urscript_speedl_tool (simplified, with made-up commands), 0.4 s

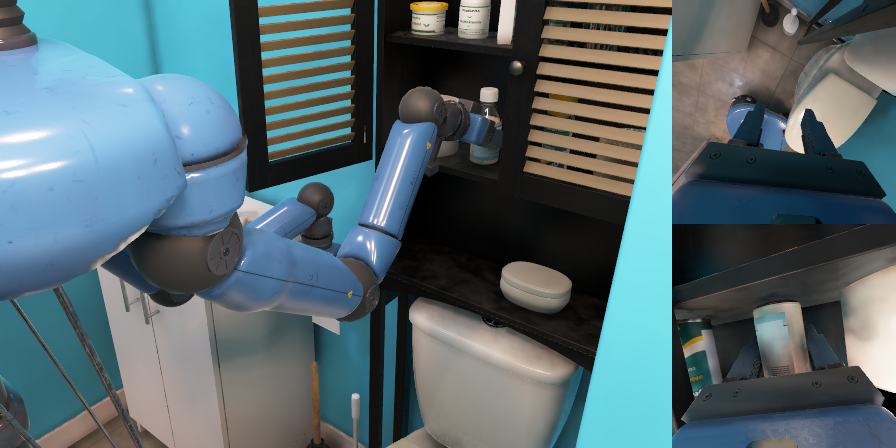R 287 370 1102, 67 42 61, -67 0 74, 57. L -48 723 1108, 0 100 0, 92 0 -39, 52. Camera 1576, -1 45 89, 100 2 0

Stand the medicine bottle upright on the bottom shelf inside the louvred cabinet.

right: speedl(in_tool([0.008, 0.000, 0.006, 0.00, 0.00, 0.00]), a=5)
right: rq_move(126)
left: speedl(in_tool([0.000, 0.000, 0.000, 0.00, 0.00, 0.00]), a=5)
left: rq_move(115)
